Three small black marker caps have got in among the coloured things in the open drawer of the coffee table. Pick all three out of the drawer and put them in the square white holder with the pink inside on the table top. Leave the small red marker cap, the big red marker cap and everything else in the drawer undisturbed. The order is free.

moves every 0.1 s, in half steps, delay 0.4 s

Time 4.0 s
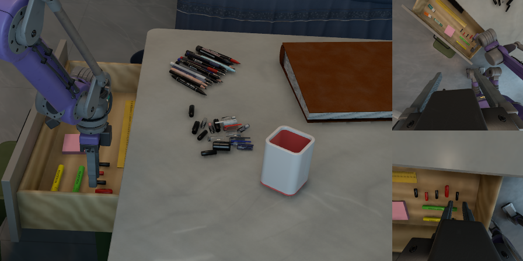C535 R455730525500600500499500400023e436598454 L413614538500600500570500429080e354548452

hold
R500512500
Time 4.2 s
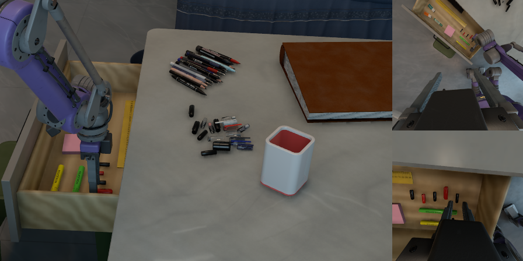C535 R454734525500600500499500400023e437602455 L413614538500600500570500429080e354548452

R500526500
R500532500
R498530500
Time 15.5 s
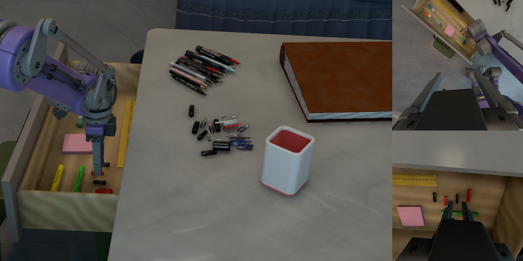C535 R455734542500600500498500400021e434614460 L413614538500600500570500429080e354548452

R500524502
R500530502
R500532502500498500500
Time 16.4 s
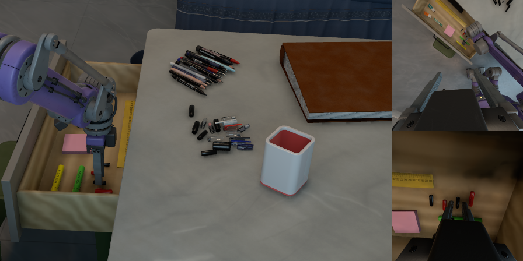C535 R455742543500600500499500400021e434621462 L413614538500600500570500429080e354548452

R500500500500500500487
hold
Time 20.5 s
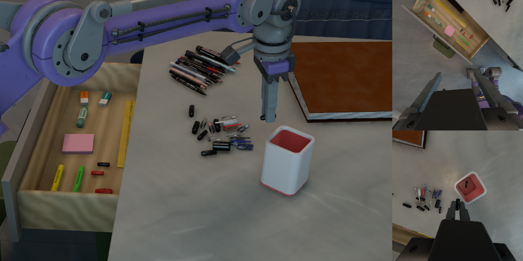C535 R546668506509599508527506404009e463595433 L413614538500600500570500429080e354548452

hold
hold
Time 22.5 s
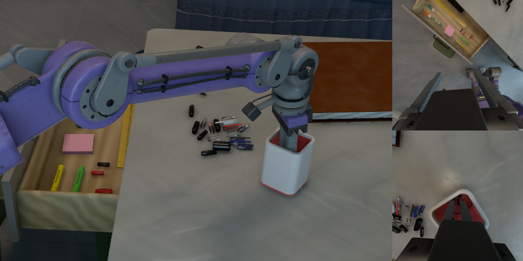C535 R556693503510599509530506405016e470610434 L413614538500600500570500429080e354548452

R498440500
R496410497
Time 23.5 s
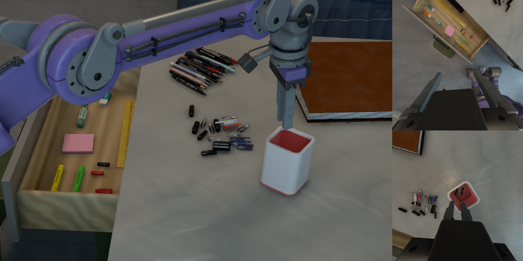C535 R550668505509599509528506404016e465598433 L413614538500600500570500429080e354548452

R399508551501510504504
R397508553499508504500
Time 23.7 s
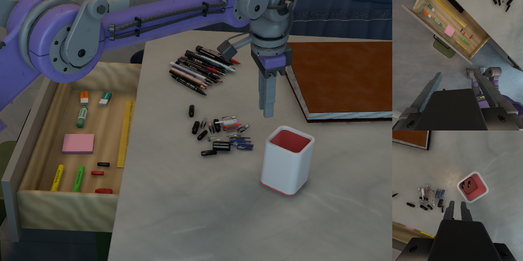C535 R537666512509599509525507403016e457588434 L413614538500600500570500429080e354548452

R399508553499508504500
R399508551499510504500
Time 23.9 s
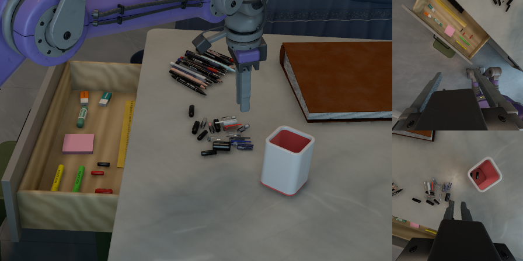C535 R529667516509599509522507403016e455586434 L413614538500600500570500429080e354548452

R399506551501510504500
R399506553502508502500
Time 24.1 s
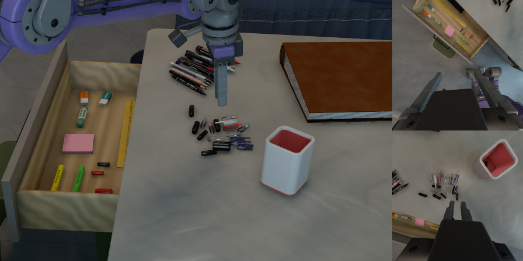C535 R518668521508599509518508402019e450583435 L413614538500600500570500429080e354548452

R399508553502508502500
R399510551499510504500
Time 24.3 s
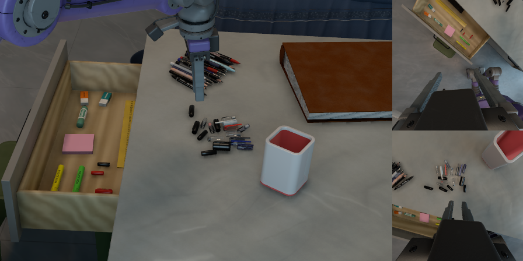C535 R507669527508599509515507401020e446582437 L413614538500600500570500429080e354548452

R399512551499510504500
R401520551502508502500
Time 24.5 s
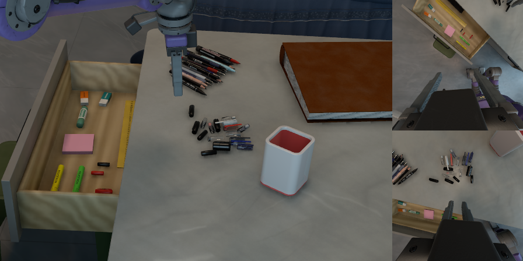C535 R496669532507599509511508401020e443581439 L413614538500600500570500429080e354548452

R405534552502508502500
R419554546499508504500
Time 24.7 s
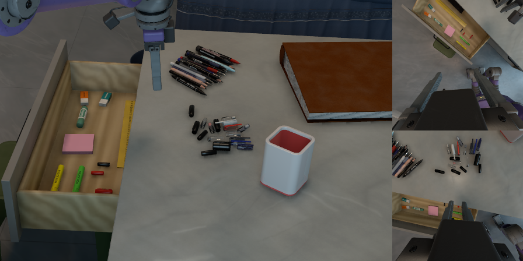C535 R485670538506599509508508401020e439581441 L413614538500600500570500429080e354548452

R434574541500506502500
R456592533502504502500
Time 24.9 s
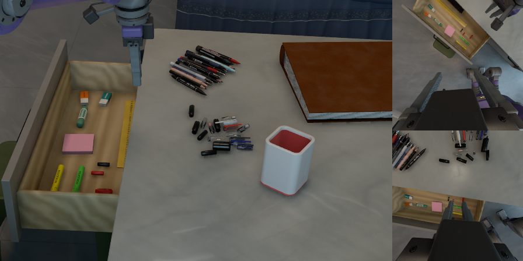C535 R475671543505600508504508400020e436582443 L413614538500600500570500429080e354548452

R473604526502502502504
R491610517
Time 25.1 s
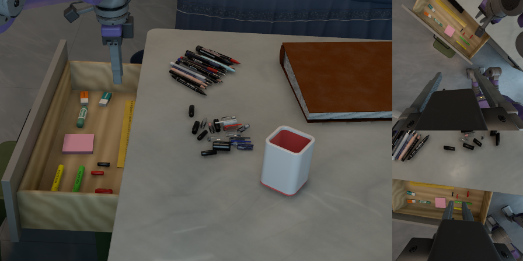C535 R464675548505599509501509400020e433584447 L413614538500600500570500429080e354548452

R500612512
R506612509
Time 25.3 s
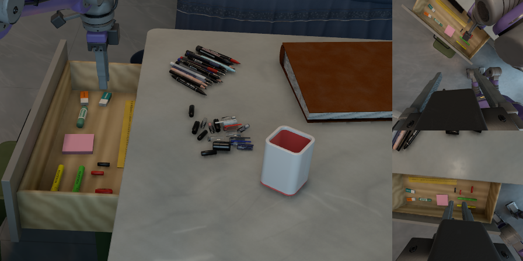C535 R457682553504600508499508400020e431589451 L413614538500600500570500429080e354548452

R506610509
R504602509
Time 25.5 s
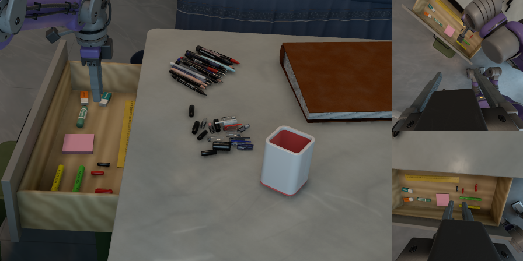C535 R454693555504600509498509400020e430596455 L413614538500600500570500429080e354548452

R503590509
R503568507
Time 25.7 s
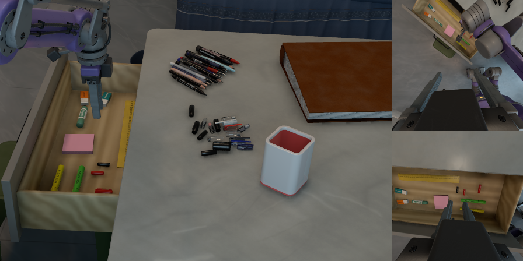C535 R453706557504600509497509400024e431603458 L413614538500600500570500429080e354548452

R501546504
R502522502
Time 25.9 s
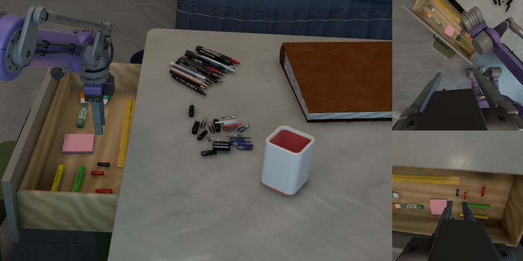C535 R454717558504600509498509400024e431612461 L413614538500600500570500429080e354548452

R500506500
hold
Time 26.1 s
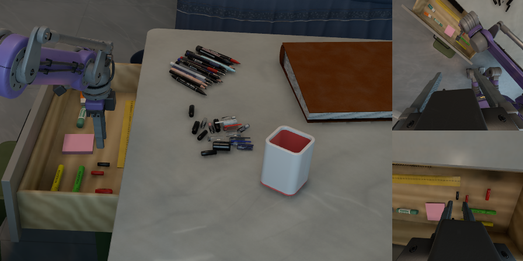C535 R454727559504600509498509400024e431621463 L413614538500600500570500429080e354548452

hold
R500512502
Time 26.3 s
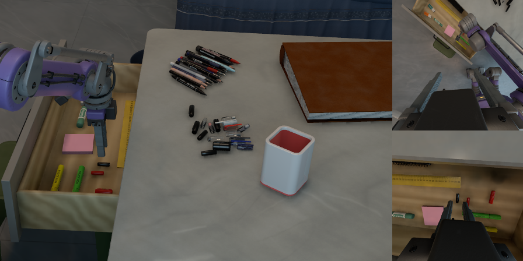C535 R455733559504600509498509400024e431626463 L413614538500600500570500429080e354548452

R502524502502498502500
R502532502
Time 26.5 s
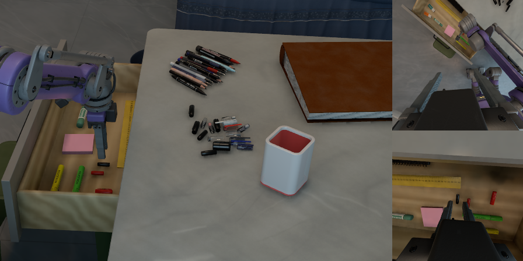C535 R455734559504600509498509400024e431627463 L413614538500600500570500429080e354548452

R500532502501498504500
R499528504
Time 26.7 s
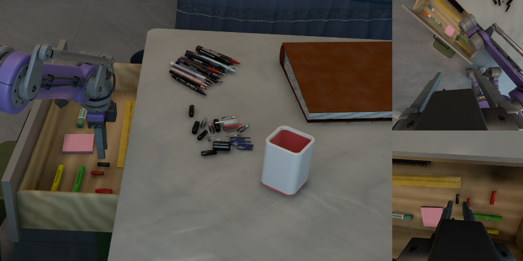C535 R455734559504600509498509400024e431626463 L413614538500600500570500429080e354548452

R502522502502498502500
R500516502
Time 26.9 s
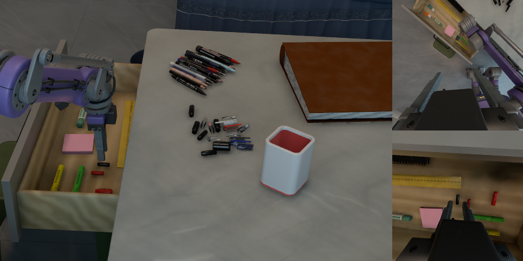C535 R455736559503600509498509400024e431629463 L413614538500600500570500429080e354548452

R500510502
R498506502
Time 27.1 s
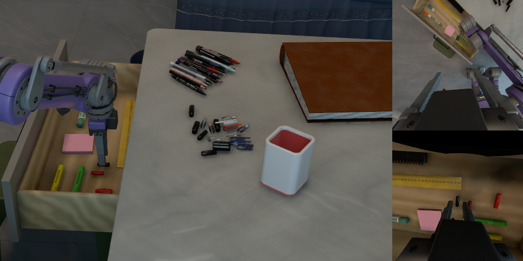C535 R455740560502600510499510400024e431633463 L413614538500600500570500429080e354548452

hold
hold
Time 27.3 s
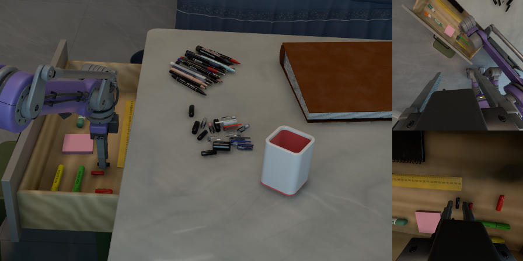C535 R455742560501599510499510401024e431636463 L413614538500600500570500429080e354548452

R500500500500500500484
hold
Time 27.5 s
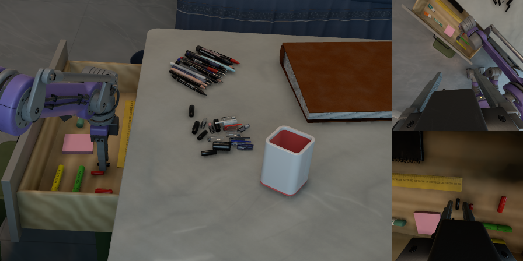C535 R455743560500599510499510401024e431637463 L413614538500600500570500429080e354548452

hold
hold
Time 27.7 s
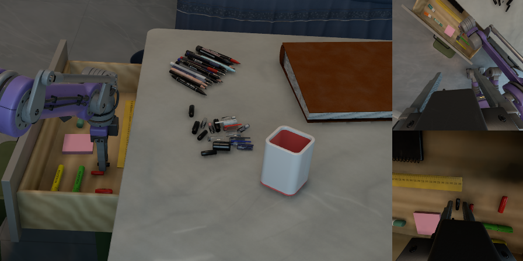C535 R455744560500599510499510401024e431637463 L413614538500600500570500429080e354548452

R500500500500500500497
hold
hold
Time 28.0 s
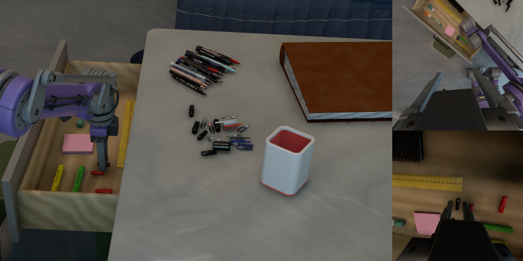C535 R455744560500599510499510401013e431637463 L413614538500600500570500429080e354548452

hold
R501472496
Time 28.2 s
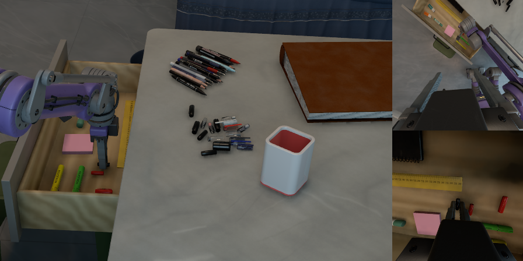C535 R455744560500599510499510401009e431637463 L413614538500600500570500429080e354548452

R501440494
R500414490
R500398490
R500390488
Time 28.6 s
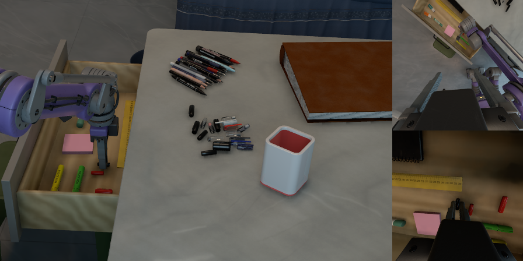C535 R455743560500599510499510401009e431637463 L413614538500600500570500429080e354548452

R500390488
R500390488
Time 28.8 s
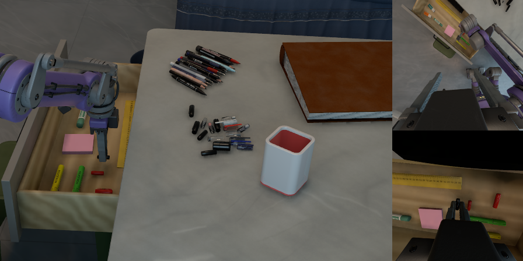C535 R455735559500599510499510401009e432630463 L413614538500600500570500429080e354548452

R500390488
R502390486
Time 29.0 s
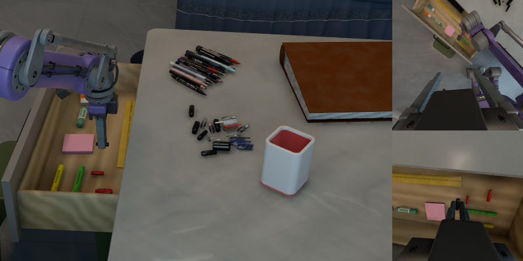C535 R455724558500599510499510401009e432619462 L413614538500600500570500429080e354548452

R509392483
R524396478500498500500
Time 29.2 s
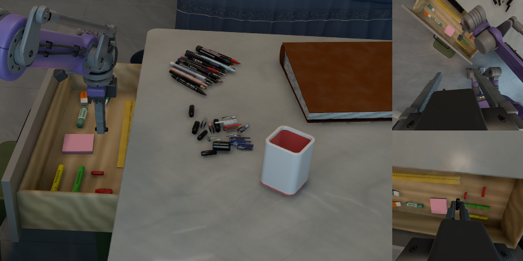C535 R455712557500599510499510401009e432609460 L413614538500600500570500429080e354548452

R540406471500496500500
R560422462500494498500
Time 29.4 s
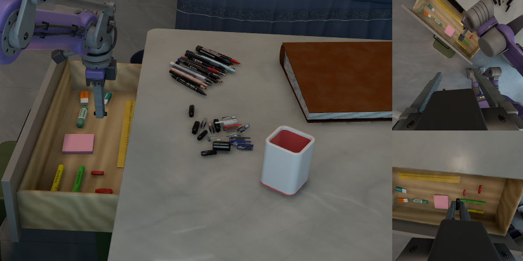C535 R455700555500599510499510401009e432601457 L413614538500600500570500429080e354548452

R575440455499494496500
R590462449499492496500
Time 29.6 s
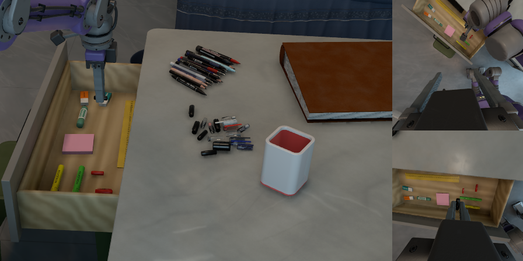C535 R456689554500599510500510401009e432593453 L413614538500600500570500429080e354548452

R597478448499492496500
R599490449499492496500
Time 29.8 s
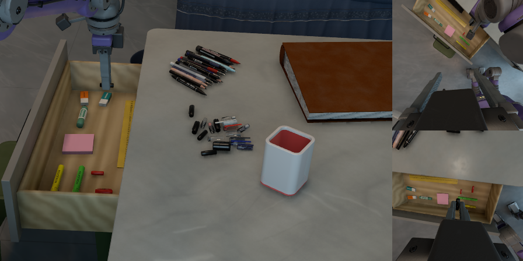C535 R461679550500599510501510401009e433588449 L413614538500600500570500429080e354548452

R599494449499492496500
R599496447499492496500
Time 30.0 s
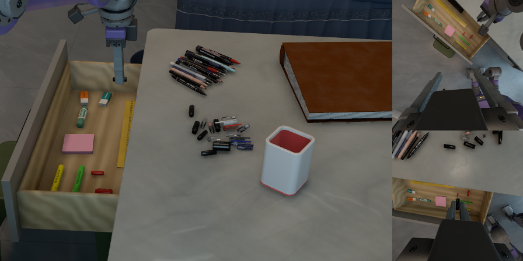C535 R470673545502599510504510401009e435583445 L413614538500600500570500429080e354548452

R599496447499492496500
R599496449499492496500
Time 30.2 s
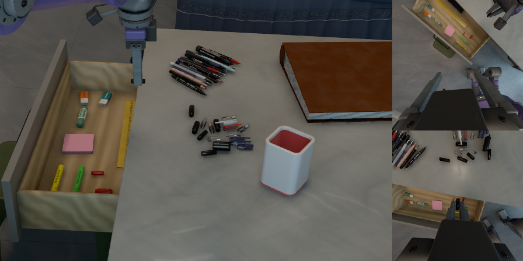C535 R480671540503599510507510401009e438581442 L413614538500600500570500429080e354548452

R601496449499492496500
R601494449499492496500
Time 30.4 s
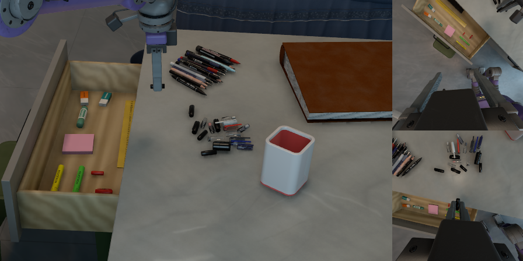C535 R491671534504599509510509401009e441581440 L413614538500600500570500429080e354548452

R599494449501492496500
R599496449501490496500
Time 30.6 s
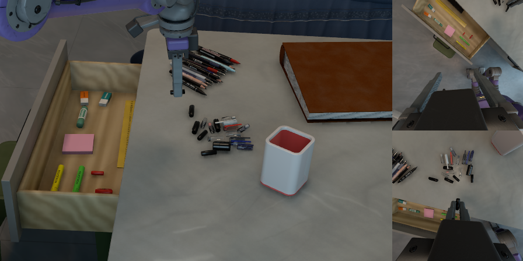C535 R502670529505599509514509401009e444581438 L413614538500600500570500429080e354548452

R599496447499490496500
R599496449499492496500
